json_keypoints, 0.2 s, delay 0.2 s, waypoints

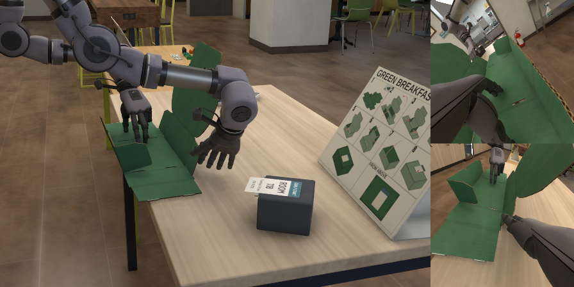R 446 -269 836, -33 -16 -93, 21 95 -24, 29, tips 56 104 74, 30 143 96, 5 153 102, -20 144 98, -44 122 85. L 330 143 814, 2 -3 -100, -28 96 -4, 96, tips 14 15 122, 26 -106 124, 5 -107 125, -11 -40 66, -27 -37 60. Base. Camera 157 -1343 1345, 26 90 -35, 96 -28 1
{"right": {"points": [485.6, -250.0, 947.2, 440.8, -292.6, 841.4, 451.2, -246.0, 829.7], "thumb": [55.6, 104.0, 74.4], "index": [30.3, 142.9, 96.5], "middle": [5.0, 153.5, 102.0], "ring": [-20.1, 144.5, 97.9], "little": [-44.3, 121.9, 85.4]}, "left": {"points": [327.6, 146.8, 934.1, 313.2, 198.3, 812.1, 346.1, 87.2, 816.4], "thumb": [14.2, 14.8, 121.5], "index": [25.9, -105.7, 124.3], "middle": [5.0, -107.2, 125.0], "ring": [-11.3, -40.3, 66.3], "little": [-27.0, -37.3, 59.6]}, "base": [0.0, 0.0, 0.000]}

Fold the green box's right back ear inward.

{"right": {"points": [448.9, -246.1, 951.1, 383.9, -274.2, 851.0, 396.3, -226.6, 842.1], "thumb": [55.6, 104.3, 74.5], "index": [30.4, 143.1, 96.9], "middle": [5.0, 154.1, 101.6], "little": [-44.3, 121.9, 85.5]}, "left": {"points": [323.4, 147.1, 919.8, 306.2, 200.8, 800.0, 337.7, 93.8, 799.5], "thumb": [12.6, 6.9, 123.2], "index": [25.9, -106.3, 124.4], "middle": [5.0, -81.3, 127.6], "ring": [-11.2, -40.3, 66.2], "little": [-26.9, -37.3, 59.5]}, "base": [0.2, 0.2, 0.000]}
